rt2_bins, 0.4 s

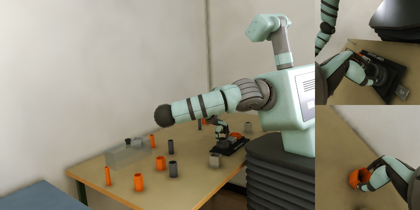R 727 -203 44, 0 1 -100, 98 18 0, 28, tips 13 11 104, 13 66 105, 5 37 59. L 336 86 62, -1 -2 -100, 12 99 -2, 25, tips 13 -13 104, 13 -64 106, 5 -38 53. Base. Camera -455 1009 507, 81 -56 -20, -58 -81 -8

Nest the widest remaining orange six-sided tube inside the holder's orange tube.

0 125 130 142 128 128 131 214 128 128 128 128 128 128 128 128 127 128 128 127 128 128 128 173 127 139 130 127 117 130 128 128 128 128 128 128
